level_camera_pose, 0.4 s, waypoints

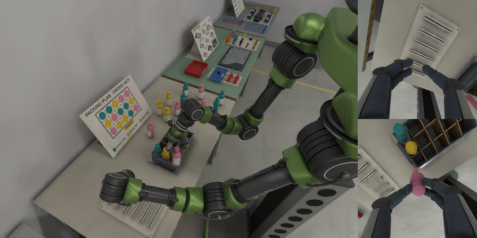R 26 805 589, 1 100 1, 83 -1 55, 15, tips 0 -16 144, 12 16 147, -12 16 146. L -165 847 379, 0 100 1, 12 -1 99, 19, tips 0 19 145, 12 -17 147, -12 -18 147. Base. Camera 1018, 3 71 70, 100 -4 0
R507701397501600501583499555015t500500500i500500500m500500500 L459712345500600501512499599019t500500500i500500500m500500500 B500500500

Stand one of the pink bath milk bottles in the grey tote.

R503703408502600502587497549000t500513495i500488496m500490496 L459712345500600501512500599019m500501500
